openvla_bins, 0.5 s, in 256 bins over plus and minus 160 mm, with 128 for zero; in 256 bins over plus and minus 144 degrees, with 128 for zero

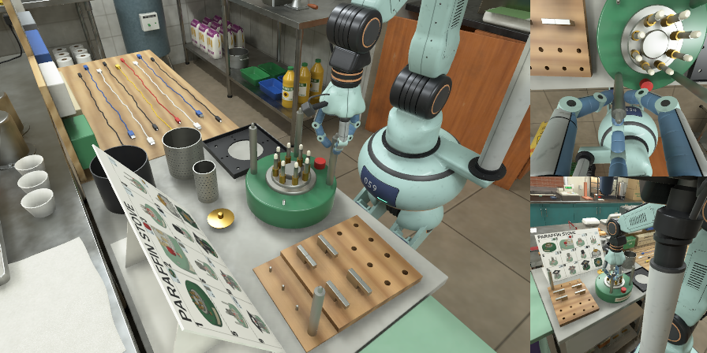R 159 -73 770, 0 76 65, -3 -64 76, 18, tips 0 -17 146, 15 8 145, -15 8 145. Base. Camera 627, 0 -77 -64

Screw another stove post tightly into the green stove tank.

128 128 128 128 84 91 39 128 125 128 130 129 129 127 129 129 128 128 128
